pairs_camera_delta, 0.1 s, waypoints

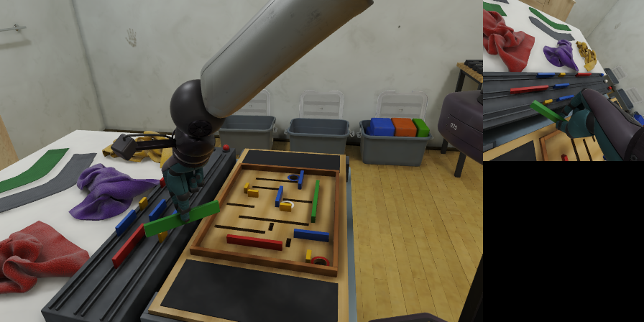R -107 94 603, 8 93 36, -48 -28 83, 0, tips 15 38 125, 16 57 126, 7 44 68, -10 41 60, -21 41 55. Base. Camera 481, -6 -89 -45

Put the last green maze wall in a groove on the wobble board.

position x=+86 y=-16 z=+24 rotation rx=-0.9 ry=+20.2 rz=+7.7 grip=+1 thumb thumb_x=+1 thumb_y=+8 thumb_z=-2 index index_x=+1 index_y=-8 index_z=-2 ring ring_x=+0 ring_y=+0 ring_z=+0 little little_x=+1 little_y=-1 little_z=+1 | base forward=+1 left=+1 turn_left=+0.0
